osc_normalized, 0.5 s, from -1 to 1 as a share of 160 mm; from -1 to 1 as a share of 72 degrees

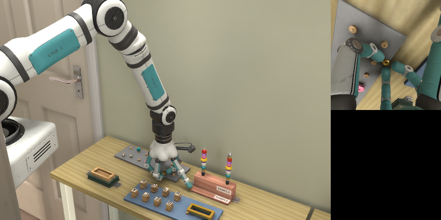R 507 -293 8, 1 0 -100, -71 70 -1, 21, tips 0 -18 133, 113 -37 129, 11 15 133, -11 15 133, -112 -36 129. Base. Camera -585 -613 832, 86 25 -44, 28 -96 0

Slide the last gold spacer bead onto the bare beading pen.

[0.000, 0.000, 0.000, 0.000, 0.000, 0.000, 0.96, 0.000, 0.058, -0.003, 0.000, 0.000, 0.000, -0.034, -0.042, -0.005, 0.031, -0.039, -0.001, 0.000, 0.000, 0.000, 0.000, 0.000, 0.000]
